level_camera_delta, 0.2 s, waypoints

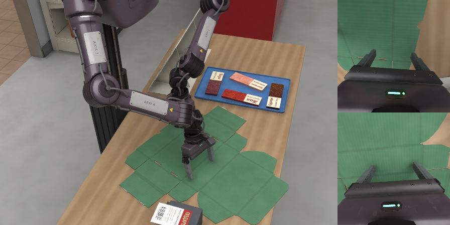R 62 1149 995, 17 96 -21, -69 -4 -72, 109. L 1 1117 1210, 5 100 -5, -69 7 72, 100. Base. Camera 1168, -3 66 75, 100 5 0

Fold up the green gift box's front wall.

R497506503499499502501 L500500500 B500500500
